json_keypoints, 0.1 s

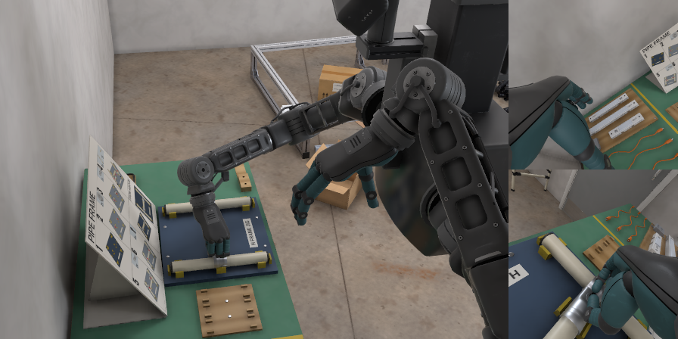R 425 -199 799, 1 -2 -100, -29 96 -2, 0, tips 17 37 106, 18 57 108, 6 43 74, -10 40 66. L 293 246 1296, 0 0 -100, -100 0 0, 96, tips 15 12 123, 21 -106 124, 4 -106 125, -13 -107 122. Base. Camera 544 908 1848, -15 -80 -58, -99 17 2
{"right": {"points": [424.3, -197.2, 918.5, 428.0, -208.9, 798.7, 422.2, -189.8, 798.3], "thumb": [17.2, 36.7, 106.4], "index": [18.4, 56.9, 108.3], "middle": [6.3, 43.3, 73.9], "ring": [-10.1, 40.1, 65.6]}, "left": {"points": [292.5, 246.4, 1416.2, 234.9, 246.1, 1296.0, 350.9, 246.0, 1296.4], "thumb": [15.1, 12.0, 123.1], "index": [21.1, -105.7, 124.2], "middle": [4.0, -106.3, 125.3], "ring": [-12.5, -106.8, 121.6]}, "base": [0.0, 0.0, 0.000]}

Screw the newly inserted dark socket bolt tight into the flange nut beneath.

{"right": {"points": [424.3, -197.2, 916.5, 427.6, -209.1, 796.7, 422.6, -189.7, 796.3], "thumb": [17.2, 32.7, 106.4], "index": [19.3, 51.7, 107.3], "middle": [6.2, 43.2, 73.6], "ring": [-10.1, 40.1, 65.8]}, "left": {"points": [292.5, 246.6, 1416.3, 234.9, 246.3, 1296.1, 350.9, 246.2, 1296.4]}, "base": [0.1, 0.0, 0.000]}
